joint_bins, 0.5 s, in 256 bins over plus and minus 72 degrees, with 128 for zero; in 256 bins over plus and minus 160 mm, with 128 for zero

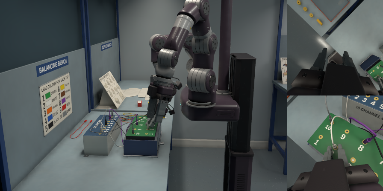R joints -16 22 59 120 -22 -59 -10, 317 -39 135, 46 47 -76, 71 -71 -1, 19. L joints 58 -7 22 123 13 29 -34, 247 445 339, 21 14 -97, 58 -82 1, 50. Torso joints 858. Base. Camera 148 1541 696, 12 -96 -24, -99 -12 -2

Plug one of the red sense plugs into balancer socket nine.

144 104 110 157 104 151 125 52 128 128 128 128 128 128 128 136 128 128 128 128
